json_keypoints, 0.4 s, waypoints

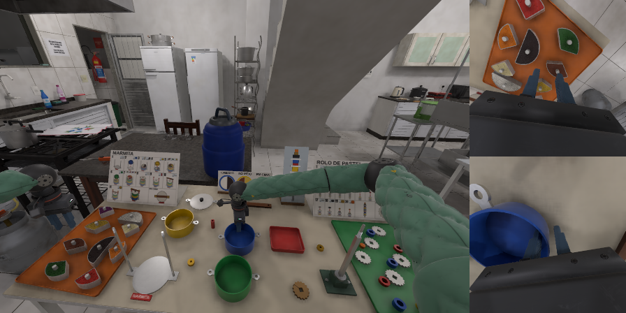R 734 -169 28, 0 0 -100, 99 -15 0, 25. L 747 490 183, -1 0 -100, 0 100 0, 32. Base. Camera 153 -17 709, 87 -20 -46, -22 -98 0
{"right": {"points": [734.5, -168.3, 148.3, 711.6, -165.1, 28.4, 756.3, -171.9, 28.2]}, "left": {"points": [748.0, 489.9, 302.6, 747.4, 516.1, 182.7, 747.2, 464.0, 182.6]}, "base": [0.0, 0.0, 0.000]}

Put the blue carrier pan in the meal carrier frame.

{"right": {"points": [734.5, -168.2, 148.1, 724.1, -166.8, 28.1, 743.9, -169.8, 28.0]}, "left": {"points": [748.2, 489.9, 303.1, 747.5, 516.0, 183.1, 747.4, 463.9, 183.1]}}
